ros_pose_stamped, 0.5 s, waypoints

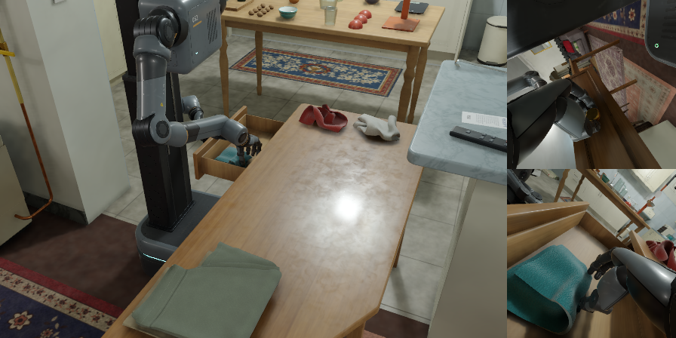R 259 19 634, 0 11 -99, 5 99 11, 48, tips 17 15 124, 27 79 125, 6 79 125, -15 79 121. L 81 108 633, 96 -5 -29, 5 100 -1, 14, tips 16 -29 123, 25 -63 125, 6 -55 125, -13 -53 121. Base. Camera 884 -1415 1657, -32 76 -57, 93 38 -1
right_pose: {position: {x: 0.2591, y: 0.0187, z: 0.6342}, orientation: {x: -0.024, y: -0.998, z: -0.053, w: 0.004}}
right_gripper: {position: 0.0483}
right_thumb: {thumb_x: 0.0168, thumb_y: 0.0145, thumb_z: 0.1238}
right_index: {index_x: 0.0265, index_y: 0.0793, index_z: 0.1246}
right_middle: {middle_x: 0.0056, middle_y: 0.0793, middle_z: 0.1249}
right_ring: {ring_x: -0.0155, ring_y: 0.0793, ring_z: 0.1212}
left_pose: {position: {x: 0.0811, y: 0.1081, z: 0.6329}, orientation: {x: 0.017, y: 0.802, z: -0.016, w: 0.596}}
left_gripper: {position: 0.0137}
left_thumb: {thumb_x: 0.0160, thumb_y: -0.0289, thumb_z: 0.1228}
left_index: {index_x: 0.0250, index_y: -0.0635, index_z: 0.1247}
left_middle: {middle_x: 0.0056, middle_y: -0.0545, middle_z: 0.1248}
left_ring: {ring_x: -0.0131, ring_y: -0.0532, ring_z: 0.1211}
base: {forward: 0.0000, left: 0.0000, turn_left: 0.000}

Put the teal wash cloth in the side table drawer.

right_pose: {position: {x: 0.2586, y: 0.0185, z: 0.6275}, orientation: {x: -0.024, y: -0.998, z: -0.053, w: 0.003}}
right_gripper: {position: 0.0482}
right_thumb: {thumb_x: 0.0169, thumb_y: 0.0148, thumb_z: 0.1238}
right_index: {index_x: 0.0266, index_y: 0.0787, index_z: 0.1246}
right_middle: {middle_x: 0.0056, middle_y: 0.0787, middle_z: 0.1249}
right_ring: {ring_x: -0.0157, ring_y: 0.0787, ring_z: 0.1212}
left_pose: {position: {x: 0.0791, y: 0.1066, z: 0.6324}, orientation: {x: 0.017, y: 0.804, z: -0.016, w: 0.595}}
left_gripper: {position: 0.0001}
left_thumb: {thumb_x: 0.0218, thumb_y: -0.0611, thumb_z: 0.1092}
left_index: {index_x: 0.0230, index_y: -0.0435, index_z: 0.1167}
left_middle: {middle_x: 0.0056, middle_y: -0.0449, middle_z: 0.1198}
left_ring: {ring_x: -0.0136, ring_y: -0.0539, ring_z: 0.1211}
